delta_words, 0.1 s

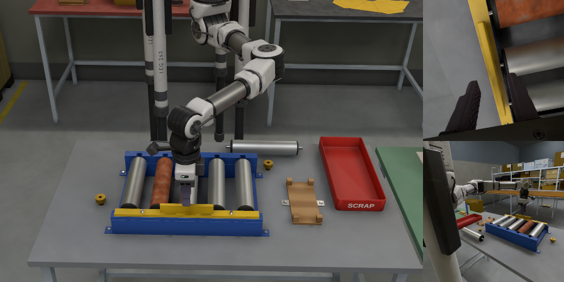R -53 861 1017, 0 100 0, 1 0 100, 34. Base. Camera 989, 1 56 83, 100 -1 0

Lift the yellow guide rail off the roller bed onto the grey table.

R down 18 tipaway 0 close 12 B500500500
